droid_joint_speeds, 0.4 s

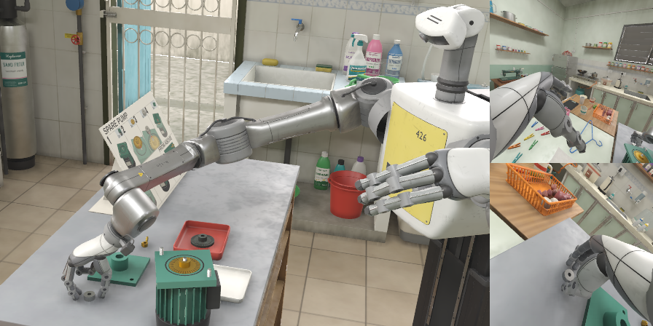R joints 69 26 -61 48 -139 62 -120, 821 -118 17, 0 0 -100, 96 -29 0, 37, tips 14 24 134, 26 78 136, 6 77 136, -11 43 71. L joints 13 63 56 122 -96 90 -125, 434 415 489, 53 -58 -62, -84 -43 -32, 104, tips 9 10 133, 25 -112 135, 7 -113 135, -11 -113 131. Torso joints 734. Base. Camera 855 1054 818, -29 -88 -38, -96 29 6

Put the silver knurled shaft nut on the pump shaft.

[0.00, 0.00, 0.00, 0.00, 0.00, 0.00, 0.00, 0.71, 0.000, 0.010, 0.000, 0.000, -0.013, 0.000, 0.000, -0.011, 0.000, 0.000, 0.000, 0.000, 0.00, 0.00, 0.00, 0.00, 0.00, 0.00, 0.00, 0.00, 0.000, 0.000, 0.000, 0.000, 0.000, 0.000, 0.000, 0.000, 0.000, 0.000, 0.000, 0.000, 0.000, 0.000, 0.000, 0.000]
